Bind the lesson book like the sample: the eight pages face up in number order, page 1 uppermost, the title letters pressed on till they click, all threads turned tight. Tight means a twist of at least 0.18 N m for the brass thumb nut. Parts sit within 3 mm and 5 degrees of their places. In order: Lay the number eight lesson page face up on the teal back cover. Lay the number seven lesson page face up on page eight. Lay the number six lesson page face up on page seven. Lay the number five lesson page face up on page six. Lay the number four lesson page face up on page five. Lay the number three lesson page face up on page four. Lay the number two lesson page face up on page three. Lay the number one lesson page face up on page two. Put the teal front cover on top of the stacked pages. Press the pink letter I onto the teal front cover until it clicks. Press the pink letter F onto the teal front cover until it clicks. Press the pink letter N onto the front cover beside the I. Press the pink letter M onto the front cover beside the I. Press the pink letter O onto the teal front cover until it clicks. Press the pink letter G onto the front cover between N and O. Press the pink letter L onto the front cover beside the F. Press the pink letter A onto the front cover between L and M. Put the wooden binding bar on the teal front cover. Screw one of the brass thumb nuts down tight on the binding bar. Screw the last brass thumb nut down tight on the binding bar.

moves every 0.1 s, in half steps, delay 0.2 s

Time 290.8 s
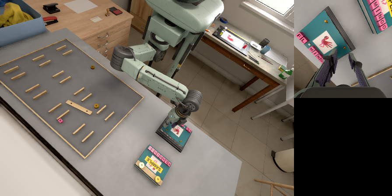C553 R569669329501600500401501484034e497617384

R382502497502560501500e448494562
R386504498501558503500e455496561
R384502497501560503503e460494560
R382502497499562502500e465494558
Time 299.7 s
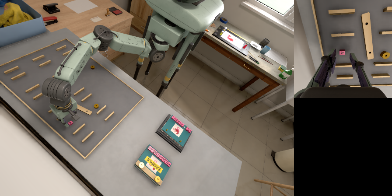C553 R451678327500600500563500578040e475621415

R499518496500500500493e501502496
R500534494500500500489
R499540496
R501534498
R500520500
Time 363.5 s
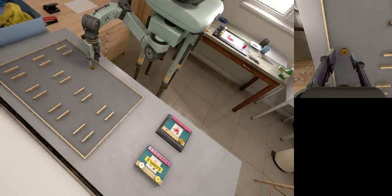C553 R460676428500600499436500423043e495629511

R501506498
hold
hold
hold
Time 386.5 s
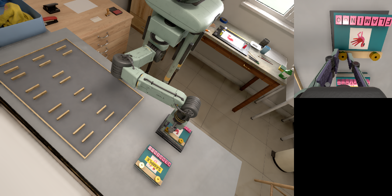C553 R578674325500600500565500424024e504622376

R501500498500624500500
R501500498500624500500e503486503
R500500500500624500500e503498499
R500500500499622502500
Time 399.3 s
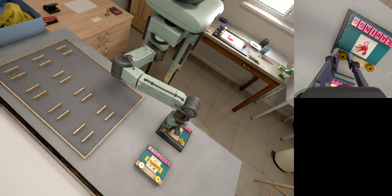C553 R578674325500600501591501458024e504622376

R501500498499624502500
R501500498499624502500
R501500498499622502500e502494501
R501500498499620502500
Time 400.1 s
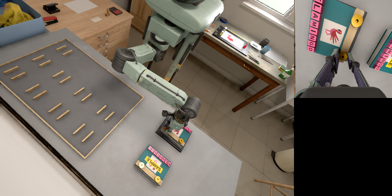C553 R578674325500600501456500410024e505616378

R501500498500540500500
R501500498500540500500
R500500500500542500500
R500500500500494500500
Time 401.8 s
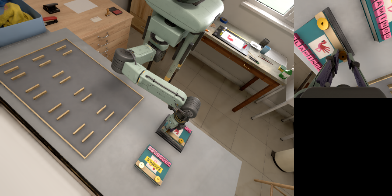C553 R578674325500600501408500461024e505618378

hold
hold
R500500500
hold
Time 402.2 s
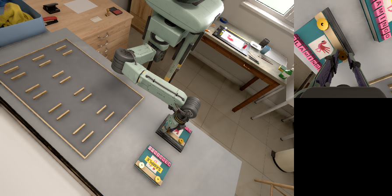C553 R578674324500600501408500462039e505617377

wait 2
R500498500
R500488500
R501470503
R506450506
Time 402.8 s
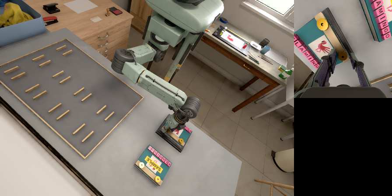C553 R578674325500600501408500462040e505617378

R512434515e512464508
R520428526e516458510
R529432538e514466507
R531444539e512492496
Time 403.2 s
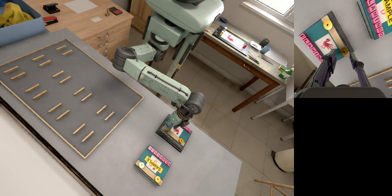C553 R580663327500600501408500462040e507611379

R525460532e510504491
R514476520e509504493
R507488509
hold
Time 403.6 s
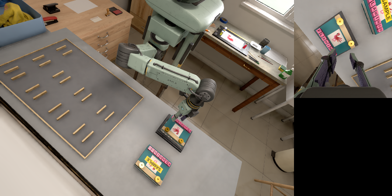C553 R585652334500600500408500462040e509610378

hold
hold
hold
hold
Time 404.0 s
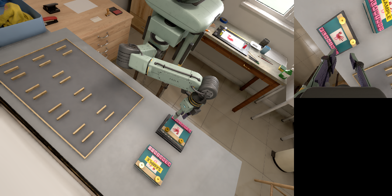C553 R586651334500600501408500462040e509610378

hold
hold
hold
hold
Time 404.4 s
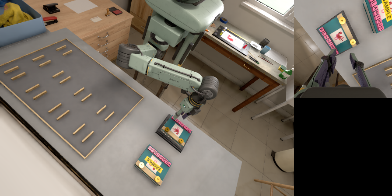C553 R586651334500600501408500462040e509610378

hold
hold
hold
hold
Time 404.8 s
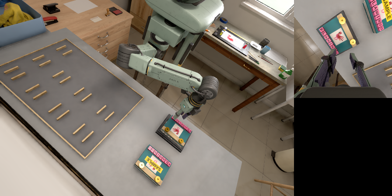C553 R586651334500600501408500462040e509610378

done
